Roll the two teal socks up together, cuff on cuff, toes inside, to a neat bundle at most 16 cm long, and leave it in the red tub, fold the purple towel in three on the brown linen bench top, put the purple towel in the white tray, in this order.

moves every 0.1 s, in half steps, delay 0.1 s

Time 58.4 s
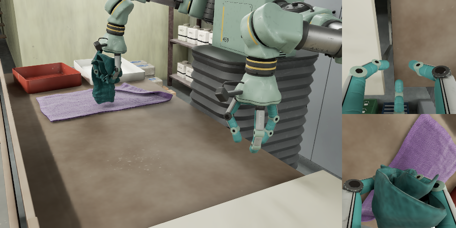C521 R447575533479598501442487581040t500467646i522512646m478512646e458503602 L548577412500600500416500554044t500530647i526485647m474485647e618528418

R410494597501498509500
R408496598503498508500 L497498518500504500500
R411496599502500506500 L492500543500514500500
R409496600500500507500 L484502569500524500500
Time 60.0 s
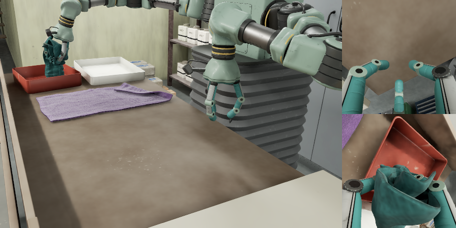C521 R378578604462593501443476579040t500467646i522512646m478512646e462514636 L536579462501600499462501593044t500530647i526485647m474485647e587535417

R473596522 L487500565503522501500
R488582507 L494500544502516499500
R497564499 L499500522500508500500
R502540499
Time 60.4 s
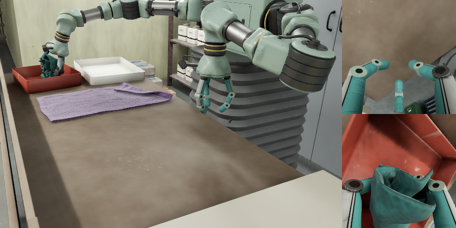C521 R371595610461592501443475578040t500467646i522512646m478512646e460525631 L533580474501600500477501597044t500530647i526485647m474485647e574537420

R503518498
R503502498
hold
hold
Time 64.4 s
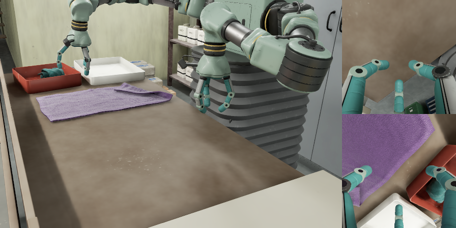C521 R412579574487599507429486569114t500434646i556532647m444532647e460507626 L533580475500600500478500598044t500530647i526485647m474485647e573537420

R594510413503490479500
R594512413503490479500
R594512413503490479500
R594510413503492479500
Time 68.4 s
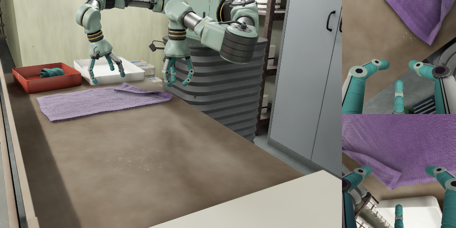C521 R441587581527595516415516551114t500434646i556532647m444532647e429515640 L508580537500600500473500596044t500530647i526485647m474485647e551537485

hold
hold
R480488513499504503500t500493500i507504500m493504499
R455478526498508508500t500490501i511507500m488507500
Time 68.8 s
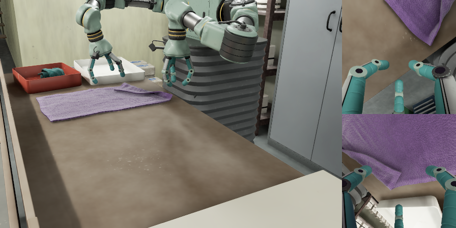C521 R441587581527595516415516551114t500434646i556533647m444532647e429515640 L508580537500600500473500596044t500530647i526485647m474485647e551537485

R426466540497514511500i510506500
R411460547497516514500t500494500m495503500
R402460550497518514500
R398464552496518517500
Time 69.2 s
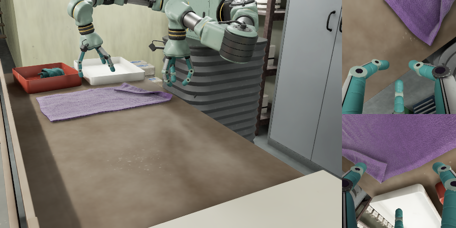C521 R427581587521597512419511558139t500423647i568539647m432539647e428511647 L508580537500600500473500596044t500530647i526485647m474485647e551537485

R397472553495518515500
R396478556495518515500
R394488557495520515500
R396494556495520515500
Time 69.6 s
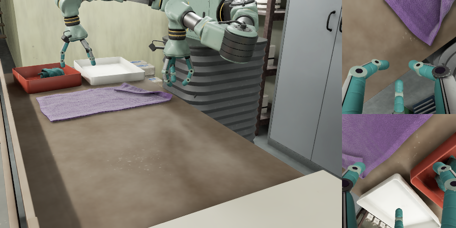C521 R407577597513599507426505567140t500422647i568539647m433539647e427507656 L508580537500600500473500596044t500530647i526485647m474485647e551537485

R396498556495520515500
R399502554497518514500
R409502550496516512500
R422500542496514512500
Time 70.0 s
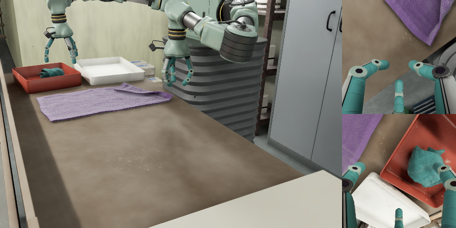C521 R387577606506600503434501576140t500422647i568539647m433539647e426508661 L508580537500600500473500596044t500530647i526485647m474485647e551537485

R439500534496512509500
R455500526497508507500
R476498515498504504500
hold
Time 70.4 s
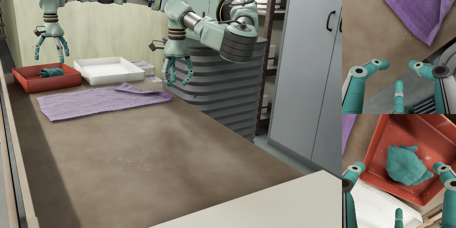C521 R376577612501600500440500580140t500422647i568539647m433539647e426510661 L508580537500600500473500596044t500530647i526485647m474485647e551537485

R501496502
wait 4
R504498502
R502500503
hold
hold
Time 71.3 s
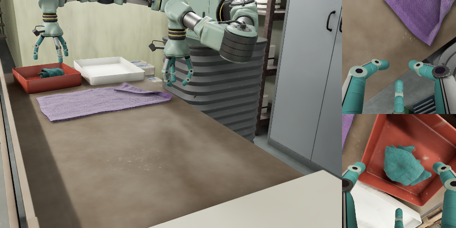C521 R375577612500600500440500580140t500422647i568539647m433539647e426511661 L508580537500600500473500596044t500530647i526485647m474485647e551537485

hold
R500522496t500505500i497498500m503499500
R496548493i496497500m504498500
R494570490
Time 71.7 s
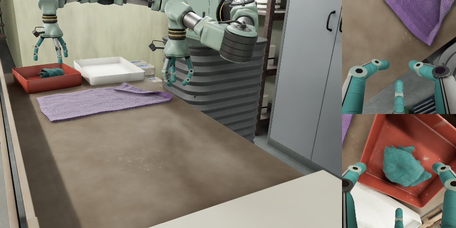C521 R374580612500600500440500580135t500425647i566538647m435538647e426511661 L508580537500600500473500596044t500530647i526485647m474485647e551537485

R493576493t500502501i496498501m503498501
R498578497t500501500i499500500m500500499
R502574499t500502501i495497501m504497501
R503560501t500499499i501500499m499500499
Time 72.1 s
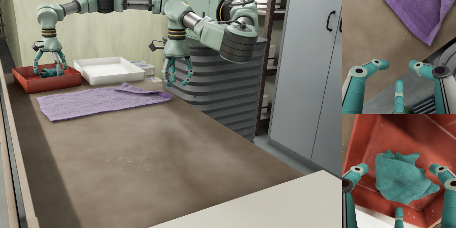C521 R373594611501600500440500580128t500428647i562536647m438536647e425521657 L508580537500600500473500596044t500530647i526485647m474485647e551537485

R504544502
R504524502
Ri501501500
hold
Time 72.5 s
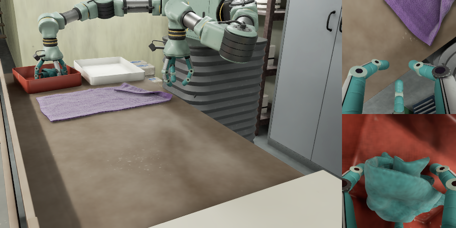C521 R373602611500600500440500580130t500427646i563536646m437536647e425527656 L508580537500600500473500596044t500530647i526485647m474485647e551537485

R504498502
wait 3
Rt500509500i493496500m508496500
Rt500513500i490494500m511494500
Ri490494500m511494500
Rt500506500i490494500m511494500
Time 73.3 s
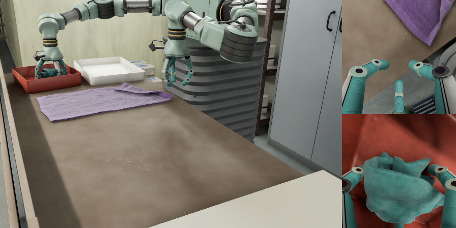C521 R373603611500600500440500580116t500435646i558533647m443533647e426527656 L508580537500600500473500596044t500530647i526485647m474485647e551537485

Rt500504500i490494500m511494500
Rt500504500i490494500m511494500
Rt500506500i490494500m510494500
Rt500508500i490494500m510494500
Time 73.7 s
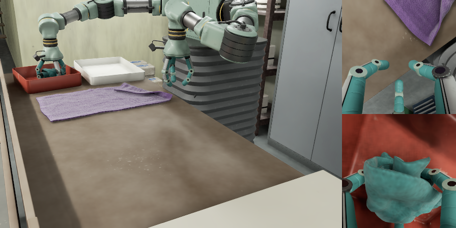C521 R373603611500600500440500580092t500442646i546526647m456526646e425527656 L508580537500600500473500596044t500530647i526485647m474485647e551537485

Rt500509500i490494500m504497500
Rt500509500i495498500m504497500
Rt500512500i496498500m504498500
Rt500502500i496498499
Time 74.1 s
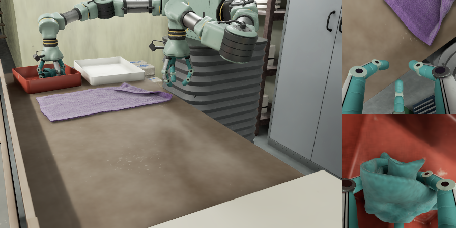C521 R373603611500600500440500580071t500452646i535520647m464521647e425527656 L508580537500600500473500596044t500530647i526485647m474485647e551537485

Rt500505499i489493498m510494498
Rt500509498i484490496m516491496
Rt500511498i485491496m515491496
Rt500509499
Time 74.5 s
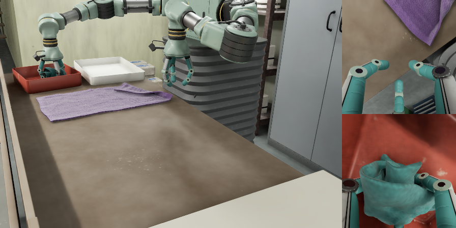C521 R373603611500600500440500580050t500460646i526515645m474515645e425527656 L508580537500600500473500596044t500530647i526485647m474485647e551537485

Ri496498500m504498500
Ri499500501m500500501
Rt500500501i501501502m499501502
Rm498501501
Rt500499501i501500501m498501501
Ri501500501m499501501
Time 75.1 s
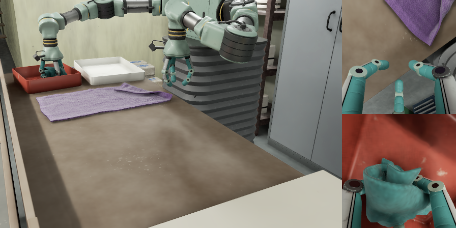C521 R373603611500600500440500580036t500467646i520511645m480511645e425527656 L508580537500600500473500596044t500530647i526485647m474485647e551537485

hold
R501484502m499501501
R500464500
R500438496
R504420488
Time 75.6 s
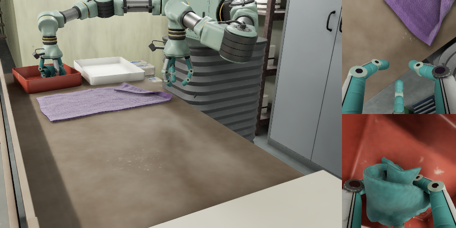C521 R373599610500600500440500580038t500467646i520512646m479512646e425525656 L508580537500600500473500596044t500530647i526485647m474485647e551537485

R508414476
R513420461
R518436453t500499500
R517452456i501500500
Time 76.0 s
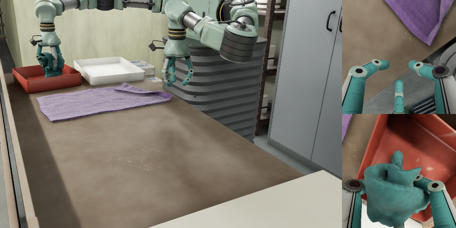C521 R374585605500600500440500580038t500467646i520512646m479512646e426517653 L508580538500600500473500596044t500530647i526485647m474485647e551537485

R515470467
R509484485
hold
hold
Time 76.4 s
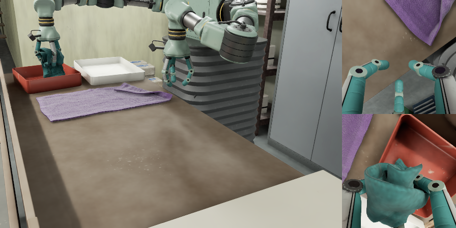C521 R375580599500600500440500580039t500466646i521512646m479512646e427514647 L508580537500600500473500596044t500530647i526485647m474485647e551537485

hold
hold
hold
hold
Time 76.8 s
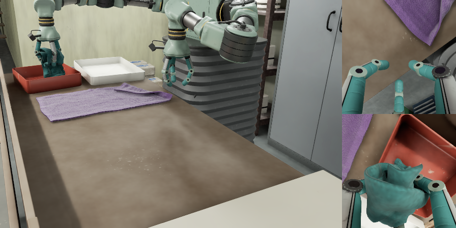C521 R375580599500600500440500580039t500466646i521512646m479512646e427514648 L508580537500600500473500596044t500530647i526485647m474485647e551537485

hold
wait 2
R508516497499500503500
R513534494
R512552497498500504500
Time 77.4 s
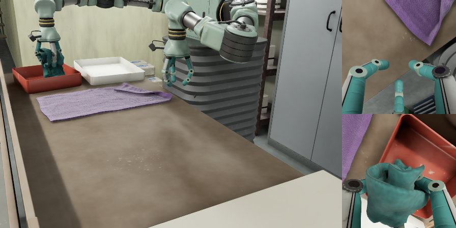C521 R376582599499600500440500580039t500466646i521512646m479512646e427514648 L508580537500600500473500596044t500530647i526485647m474485647e551537485

R506556506498500504500
R495552522497500507500
R484542538497500507500
R473530550497500507500
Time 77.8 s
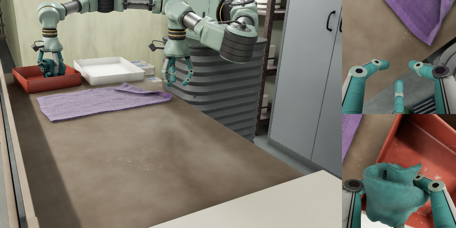C521 R376592600496600499440499580039t500466646i521512646m479512646e426519651 L508580537500600500473500596044t500530647i526485647m474485647e551537485

R469520555497500507500
R467516556497500507500
R470516557498500508500
R469516555498500508500
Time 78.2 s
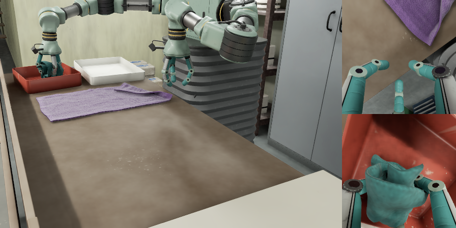C521 R369597610493600497440498580039t500466646i521512646m479512646e425523658 L508580537500600500473500596044t500530647i526485647m474485647e551537485

R470516554498500508500
R475516547498500508500
R482514535500500507500
R489506521
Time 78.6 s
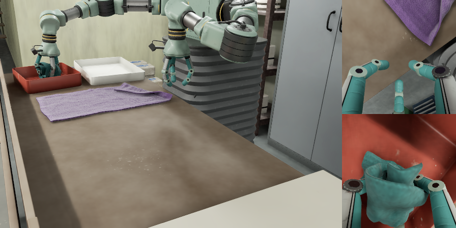C521 R364600619488599496440496580039t500466646i521512646m479512646e425525665 L508580537500600500473500596044t500530647i526485647m474485647e551537485

hold
hold
hold
hold
R506478498
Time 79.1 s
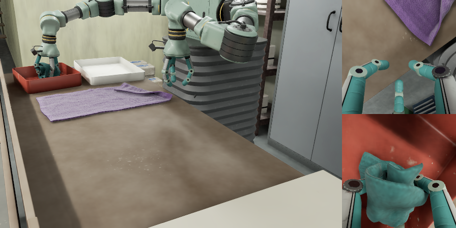C521 R362601621486599496440495580039t500466646i521512646m479512646e425526666 L508580537500600500473500596044t500530647i526485647m474485647e551537485

R508456495499500498500
R510432489501500497500
R514422484501500494500
R518416477501500494500
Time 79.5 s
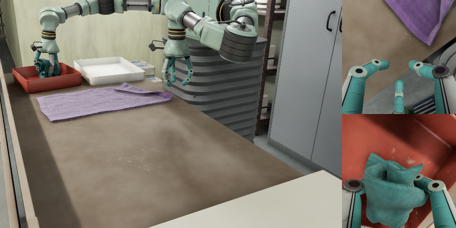C521 R363595620487599496440496580039t500466646i521512646m479512646e425522666 L508580538500600500473500596044t500530647i526485647m474485647e551537485

R523420469501500494500
R529430460503500493500
R536440452502500492500
R540452444502500492500
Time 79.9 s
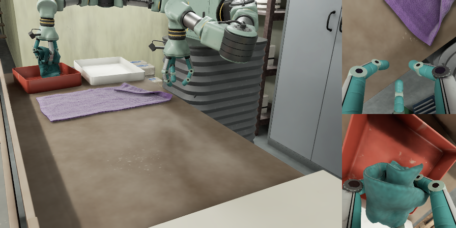C521 R366581614491600497440497580039t500466646i521512646m479512646e426514662 L508580537500600500473500596044t500530647i526485647m474485647e551537485

R546462438501500494500
R548472434501500494500
R548478434501500494500
R547480435503500493500
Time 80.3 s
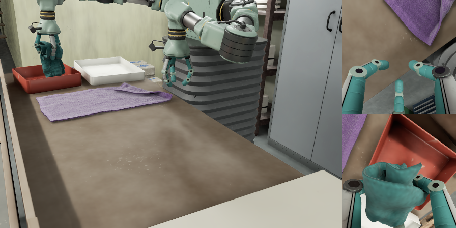C521 R374573603495600498440498580039t500466646i521512646m479512646e427509655 L508580537500600500473500596044t500530647i526485647m474485647e551537485

R544484439503500493500
R537486450
R529488463501500497500
R519492481
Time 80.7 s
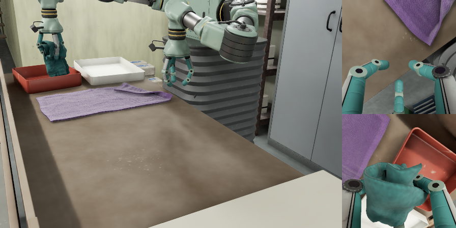C521 R382571591499600500440499580039t500466646i521512646m479512646e429507645 L508580537500600500473500596044t500530647i526485647m474485647e551537485

hold
R504498502
hold
hold
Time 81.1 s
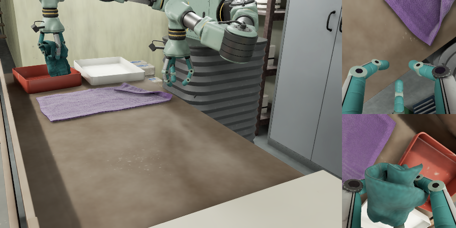C521 R384570589500600500440500580039t500466646i521512646m479512646e430507643 L508580537500600500473500596044t500530647i526485647m474485647e551537485

hold
hold
hold
R503498505
hold
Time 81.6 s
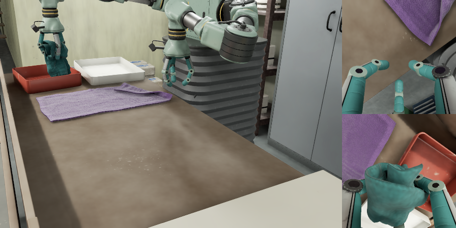C521 R384570589500600500440500580039t500466646i521512646m479512646e430507643 L508580537500600500473500596044t500530647i526485647m474485647e551537485

hold
hold
hold
R504476502 L509496477500502500500
R504452500 L517494452500504500500
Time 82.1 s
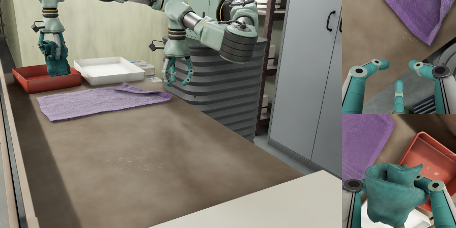C521 R384570589500600500440500580039t500466646i521512646m479512646e430507643 L508580537500600500473500596044t500530647i526485647m474485647e551537485

R512422493 L526492425500506500500
R527410483 L528492414500508500500
R550426466 L531492407500510500500
R571454451 L530492405498510501500
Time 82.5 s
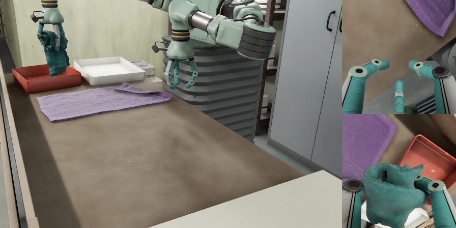C521 R385559587500600500440500580039t500466646i521512646m479512646e432500642 L512580526501600500477500597044t500530647i526485647m474485647e565533482

R583482441 L528494406498510501500
R587496436 L528494406498510501500
R590504434 L528492406500510500500
R592504435499500498500 L530490408500508500500
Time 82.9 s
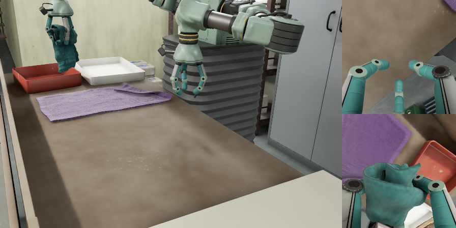C521 R399553577499600500440499580039t500466646i521512646m479512646e434495639 L517579508500600500483500599044t500530647i526485647m474485647e582529482

R592504435 L530492408500508500500
R590504436 L530492408498510501500
R590504436 L530492408498510501500
R590504436 L528492409498510501500
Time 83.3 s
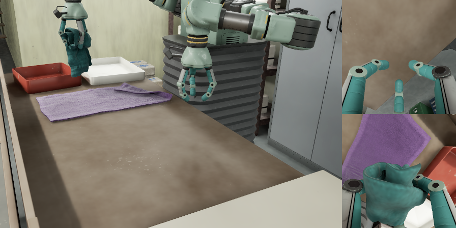C521 R416554564500600500440500580039t500466646i521512646m479512646e437495632 L523578490500600501489499599044t500530647i526485647m474485647e593527484

R589504435 L527492415498508501500
R589506435 L524492421497508499500
R589508435 L522492437499506498500
R590510436 L515494453
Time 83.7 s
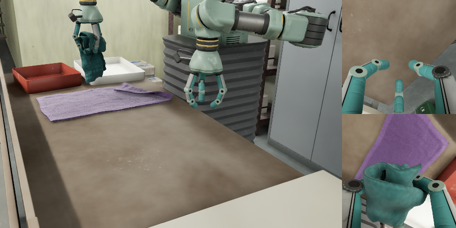C521 R432556551500600500440500580039t500466646i521512646m479512646e442495621 L528577473499600500494500600044t500530647i526485647m474485647e597526485

R588514437 L510494475498502501500
R588518437497500499500e544526432 L504496491498502501500
R588522437e547532432
R585524439
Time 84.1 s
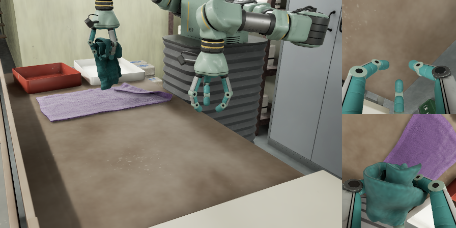C521 R449559538500600500440500580039t500466646i521512646m479512646e450497610 L530577466500600500497500600044t500530647i526485647m474485647e598525486

R577524447
R567520453
R553516464
R539510475
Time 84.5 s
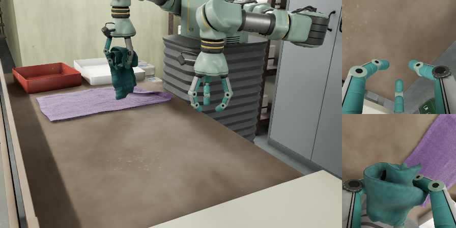C521 R463563527500600500440500580039t500466646i521512646m479512646e459502599 L530577466500600500497500600044t500530647i526485647m474485647e598525486

R521504489
hold
R502498503
hold
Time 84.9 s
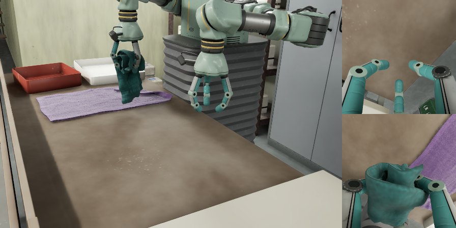C521 R468565524500600499440501580039t500466646i521512646m479512646e463503595 L530577466500600500497500600044t500530647i526485647m474485647e598525486

hold
hold
hold
L500496504
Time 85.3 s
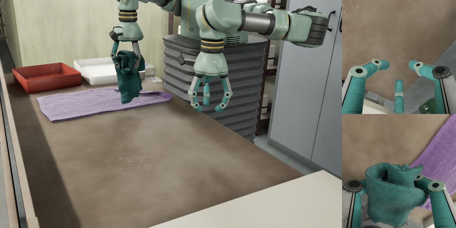C521 R468565524500600499440501580039t500466646i521512646m479512646e463503595 L530577466500600500497500600044t500530647i526485647m474485647e598525486

R500496504
L499494506
hold
L500496504
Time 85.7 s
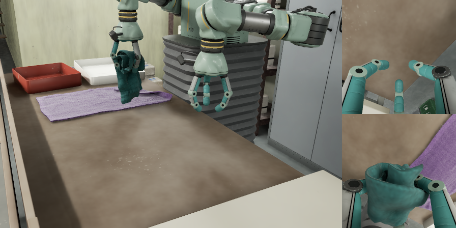C521 R468565524500600499440501580039t500466646i521512646m479512646e463503595 L530576467500600500497500600044t500530647i526485647m474485647e597525486

hold
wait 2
R509498511500510500500
R521498518500522500500
R529498524500534500500
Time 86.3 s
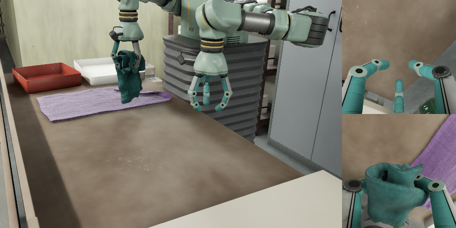C521 R469565524500600499443501582039t500466646i521512646m479512646e463503595 L530577467500600500497500600044t500530647i526485647m474485647e597525486

R534498528500540500500
R537498529502544499500
R537498529502544499500
R536498527502544499500
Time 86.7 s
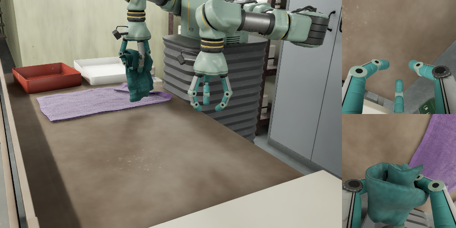C521 R475565529500600500465500594039t500466646i521512646m479512646e460502598 L530576467500600500497500600044t500530647i526485647m474485647e597525486

R536498527500544500500
R537498529500544500500
R537498529500542500500
R537498529502542499500
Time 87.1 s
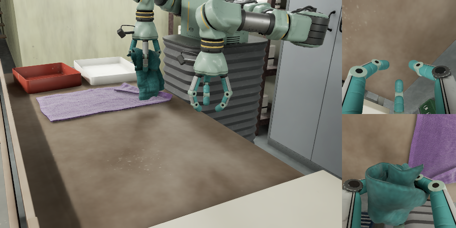C521 R482566533500600500493500600039t500466646i521512646m479512646e458502600 L530577467500600500497500600044t500530647i526485647m474485647e597525486

R538500526502544499500
R533502522500544500500
R528508515498544501500
R517522501497542499500
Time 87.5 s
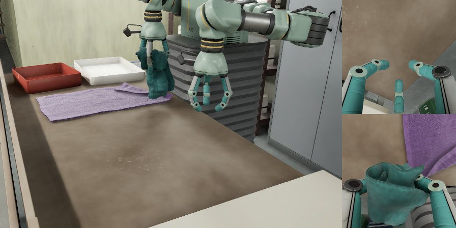C521 R488566537500600500520500598039t500466646i521512646m479512646e457502600 L530577467500600500497500600044t500530647i526485647m474485647e597525486

R505536485494538499500e501542487
R489548467491530501500e504554483
R477554456488522500500
R472556449487512501500
